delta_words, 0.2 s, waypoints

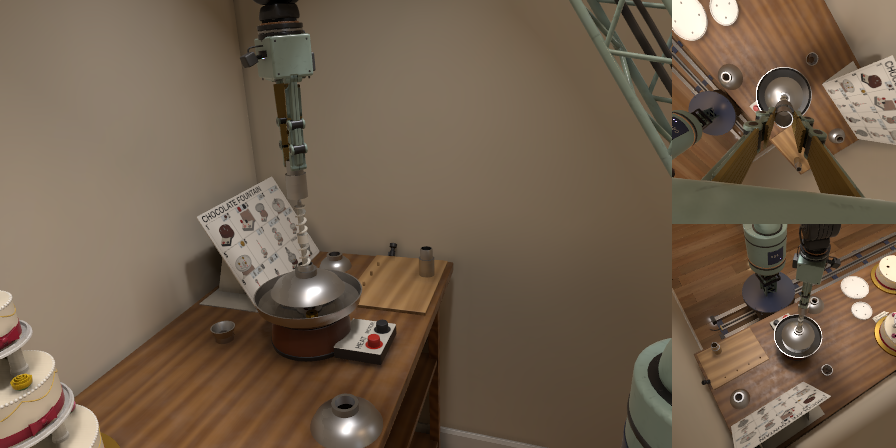R -105 217 1063, 0 100 0, -39 0 92, 35. Camera 665, -2 33 94, 100 7 0

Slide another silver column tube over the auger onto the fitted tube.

R down 37 near 1 tipaway 0 close 11
